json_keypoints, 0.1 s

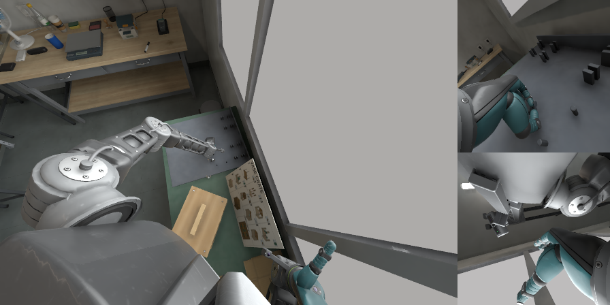R 255 -161 706, 67 20 72, -68 -23 70, 96, tips 15 -12 123, 21 106 124, 4 106 125, -13 107 122. L 427 421 14, 0 -1 -100, -64 -77 1, 2, tips 18 -33 106, 18 -57 109, 7 -44 65, -10 -42 58. Base. Head 45 69. Camera 200 39 1013, 26 26 -93, 71 -71 0
{"right": {"points": [174.7, -185.9, 620.4, 294.0, -147.9, 666.0, 215.3, -174.9, 746.8], "thumb": [14.9, -12.1, 123.0], "index": [21.1, 105.7, 124.2], "middle": [3.9, 106.4, 125.3], "ring": [-12.5, 106.8, 121.6]}, "left": {"points": [427.1, 422.2, 134.4, 419.6, 413.0, 14.5, 433.7, 429.7, 14.3], "thumb": [18.0, -33.5, 106.4], "index": [18.4, -56.8, 108.5], "middle": [6.7, -43.9, 65.0], "ring": [-9.9, -41.6, 58.0]}, "base": [0.0, 0.0, 0.000], "head": [0.784, 1.200]}

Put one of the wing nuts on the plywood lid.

{"right": {"points": [174.7, -185.8, 620.4, 294.0, -147.8, 666.0, 215.4, -174.8, 746.9], "thumb": [14.9, -12.0, 123.1], "index": [21.1, 105.6, 124.2], "middle": [3.9, 106.3, 125.3], "ring": [-12.6, 106.7, 121.6]}, "left": {"points": [427.8, 422.9, 157.4, 421.0, 414.4, 37.5, 433.8, 429.7, 37.3], "thumb": [18.3, -35.9, 104.2], "index": [19.4, -51.8, 106.2], "middle": [6.7, -44.6, 63.9], "ring": [-9.9, -41.4, 58.1]}, "base": [0.1, 0.1, 0.000], "head": [0.782, 1.200]}
